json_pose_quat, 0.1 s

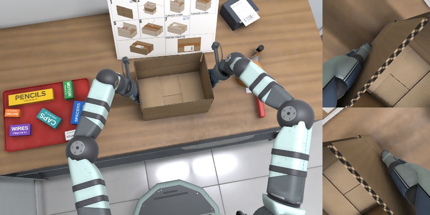R 596 -146 126, 1 90 -43, 1 -43 -90, 25, tips 46 87 62, 23 120 82, 4 129 86, -15 121 83. L 596 26 122, 1 -90 -44, 1 -44 90, 26, tips 47 -87 62, 22 -121 80, 4 -130 84, -15 -123 81. Base. Camera 230 59 1222, 25 -5 -97, -18 -98 1
{"right": {"position": [0.596, -0.146, 0.126], "rotation": [0.533, -0.846, 0.000, -0.006], "gripper": 0.025, "thumb": [0.046, 0.087, 0.062], "index": [0.023, 0.120, 0.082], "middle": [0.004, 0.129, 0.086], "ring": [-0.015, 0.121, 0.083]}, "left": {"position": [0.596, 0.026, 0.122], "rotation": [0.531, 0.847, 0.005, 0.003], "gripper": 0.026, "thumb": [0.047, -0.087, 0.062], "index": [0.022, -0.121, 0.080], "middle": [0.004, -0.130, 0.084], "ring": [-0.015, -0.123, 0.081]}, "base": [0.000, 0.000, 0.000]}

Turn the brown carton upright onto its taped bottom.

{"right": {"position": [0.595, -0.145, 0.122], "rotation": [0.541, -0.841, -0.002, -0.006], "gripper": 0.021, "thumb": [0.047, 0.088, 0.062], "index": [0.023, 0.119, 0.083], "middle": [0.004, 0.124, 0.091], "ring": [-0.014, 0.115, 0.088]}, "left": {"position": [0.593, 0.027, 0.113], "rotation": [0.537, 0.844, 0.004, -0.001], "gripper": 0.025, "thumb": [0.045, -0.087, 0.064], "index": [0.022, -0.120, 0.081], "middle": [0.004, -0.128, 0.086], "ring": [-0.016, -0.121, 0.083]}}
